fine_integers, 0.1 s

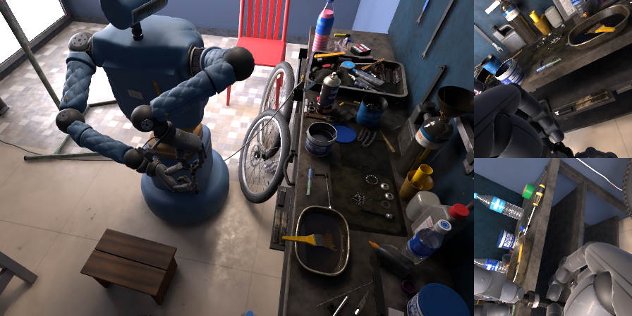R 506 311 86, -42 91 3, 81 39 -44, 0, tips 17 36 108, 24 52 109, 6 45 63, -14 43 56. L 509 306 149, 1 0 -100, 35 -94 0, 10, tips 17 -32 124, 25 -61 125, 6 -57 124, -13 -41 65. Camera 1057 563 876, -63 -13 -76, -20 98 0
50580,31113,8593,-11149,-10954,-5378,0,1701,3599,10767,2441,5225,10861,560,4496,6336,-1358,4305,5640,50881,30619,14857,30908,5555,107,989,1672,-3233,12376,2473,-6071,12492,560,-5671,12407,-1318,-4062,6459

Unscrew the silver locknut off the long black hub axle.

50552,31150,8602,-11151,-10964,-5380,0,2180,5079,10247,2343,3255,8961,560,4505,6338,-1349,4314,5643,50892,30610,14827,30897,5556,-47,1114,1672,-3132,12376,2473,-6170,12492,560,-5771,12405,-1322,-4061,6470
